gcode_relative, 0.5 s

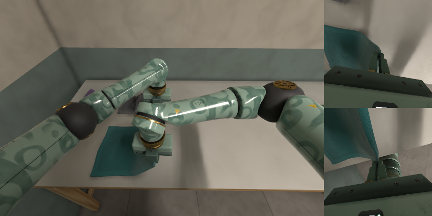R 343 25 958, -1 0 -100, -7 -100 0, 4. L 566 18 958, 0 0 -100, -5 -100 0, 6. Base. Head 0 45. Camera 135 0 1413, 71 0 -71, 0 -100 0

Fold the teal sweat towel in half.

T1 G91 G1 X5.0 Y27.4 Z65.7 A0.0 B0.0 C0.0 S1.7
T2 G91 G1 X2.4 Y17.5 Z66.7 A0.0 B0.0 C0.0 S7.3
